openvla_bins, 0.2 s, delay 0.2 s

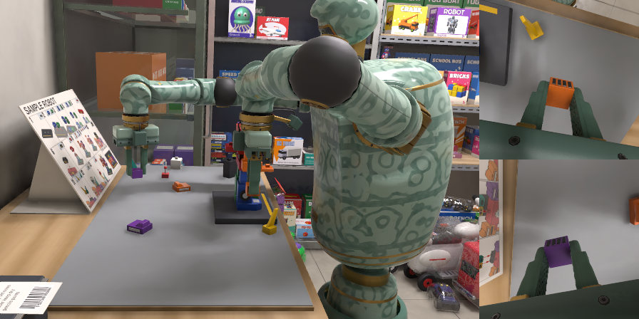R -279 29 1152, -6 97 25, 88 -7 47, 27. L 28 54 887, -5 97 25, 9 25 -96, 27. Base. Camera 416, 5 -97 -25

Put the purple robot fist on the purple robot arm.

139 113 127 131 62 111 1 128 128 128 128 128 128 1 128 128 128
